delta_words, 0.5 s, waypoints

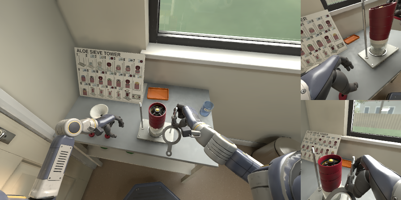R 102 512 309, -52 78 35, 17 -31 94, 5, tips 18 32 107, 18 60 108, 6 43 68, -10 40 61, -21 39 55. L -164 621 297, 36 93 -10, -37 4 -93, 44, tips 15 -17 124, 24 -76 125, 6 -77 126, -10 -41 65, -21 -39 59. Base. Head -5 52. Camera 683, 0 78 62, 100 0 0

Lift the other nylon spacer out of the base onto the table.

R right 0 close 5t500502498i501496498m500500496r500501497l500501497 L right 88 down 6 away 36 tipnear 5 ccw 10 tipright 12 close 1t500500500i500500500m500500500r500500500l500500500 B500500500
